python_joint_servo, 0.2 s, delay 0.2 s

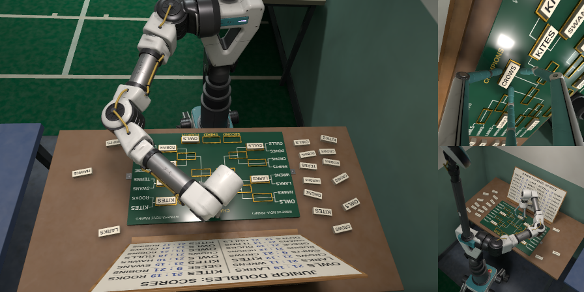R joints 81 35 -71 73 -96 105 48, 593 -156 834, -22 4 -97, -96 19 23, 49, tips 0 -31 199, 26 15 199, -27 15 199. Torso joints 271. Base. Camera 887 -286 1743, -47 18 -87, 23 97 8
arm.servo_j([1.415, 0.606, -1.234, 1.273, -1.672, 1.831, 0.840])
arm.gripper.move(0.049)
arm.move_thumb(0.000, -0.031, 0.199)
arm.move_index(0.026, 0.015, 0.199)
arm.move_middle(-0.027, 0.015, 0.199)
torso.move(0.271)
base.move(0.000, 0.000, 0.000)

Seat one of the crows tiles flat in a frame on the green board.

arm.gripper.move(0.022)
arm.move_thumb(0.000, -0.016, 0.199)
arm.move_index(0.014, 0.008, 0.199)
arm.move_middle(-0.014, 0.008, 0.199)
